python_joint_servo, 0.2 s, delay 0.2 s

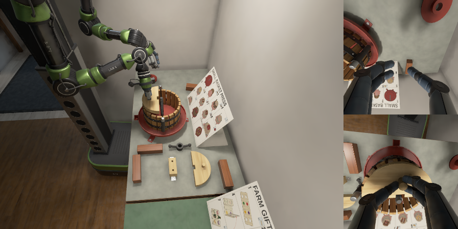R joints -24 -13 118 -33 -104 -89, 375 -134 247, 3 16 -99, -26 95 15, 6, tips 0 -11 144, 12 12 146, -12 12 146. L joints -27 -23 120 -45 -88 -66, 394 166 242, 41 -7 -91, 18 98 0, 27, tips 0 23 145, 12 -22 146, -12 -22 146. Torso joints 816. Base. Camera 520 -830 950, -2 63 -78, 100 4 1
right.servo_j([-0.416, -0.220, 2.059, -0.574, -1.822, -1.548])
right.gripper.move(0.006)
right.move_thumb(0.000, -0.011, 0.144)
right.move_index(0.012, 0.012, 0.146)
right.move_middle(-0.012, 0.012, 0.146)
left.servo_j([-0.479, -0.396, 2.097, -0.790, -1.544, -1.153])
left.gripper.move(0.027)
left.move_thumb(0.000, 0.023, 0.145)
left.move_index(0.012, -0.022, 0.146)
left.move_middle(-0.012, -0.022, 0.146)
torso.move(0.816)
base.move(0.000, 0.000, 0.000)

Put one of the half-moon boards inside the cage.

right.servo_j([-0.414, -0.182, 1.979, -0.591, -1.800, -1.542])
right.gripper.move(0.000)
right.move_thumb(0.000, 0.017, 0.128)
right.move_index(0.012, -0.014, 0.132)
right.move_middle(-0.012, -0.016, 0.131)
left.servo_j([-0.480, -0.396, 2.098, -0.790, -1.544, -1.152])
